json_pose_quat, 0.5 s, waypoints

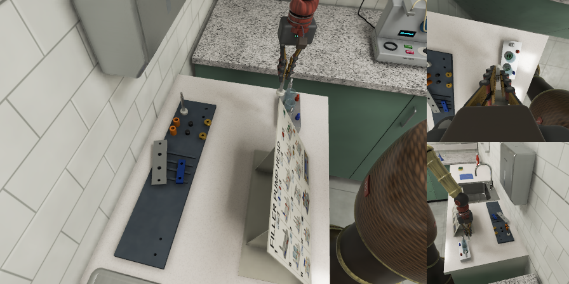R 504 -253 195, 2 0 -100, -95 -32 -2, 9. Base. Camera 480 478 779, 21 -56 -81, -94 -33 -1
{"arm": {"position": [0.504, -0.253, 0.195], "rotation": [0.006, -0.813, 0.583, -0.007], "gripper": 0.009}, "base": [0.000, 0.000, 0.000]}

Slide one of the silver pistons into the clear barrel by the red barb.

{"arm": {"position": [0.470, -0.289, 0.186], "rotation": [-0.002, -0.786, 0.619, 0.000], "gripper": 0.000}}
